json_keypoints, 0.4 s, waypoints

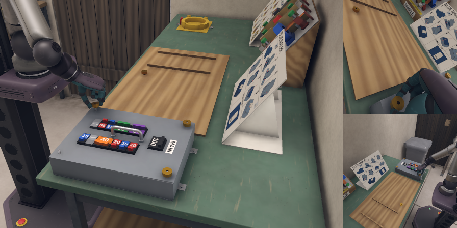R 364 -117 97, 0 0 -100, 77 64 0, 11, tips 16 29 124, 16 65 125, 7 45 63, -10 43 56, -22 42 51. Base. Camera 844 -919 672, -21 80 -56, 96 26 1
{"arm": {"points": [364.2, -116.3, 216.8, 352.2, -126.3, 96.9, 375.7, -106.9, 96.8], "thumb": [15.7, 29.2, 123.8], "index": [15.8, 64.7, 125.2], "middle": [6.6, 44.8, 62.6], "ring": [-10.4, 43.3, 55.6], "little": [-22.1, 41.8, 50.6]}, "base": [0.0, 0.0, 0.000]}

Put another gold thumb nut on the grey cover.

{"arm": {"points": [365.0, -117.0, 209.2, 356.9, -123.6, 89.3, 372.3, -110.9, 89.2], "thumb": [16.6, 41.5, 119.9], "index": [17.4, 52.0, 121.1], "middle": [6.6, 44.9, 62.7], "ring": [-10.6, 43.6, 55.4], "little": [-21.7, 41.8, 50.6]}}
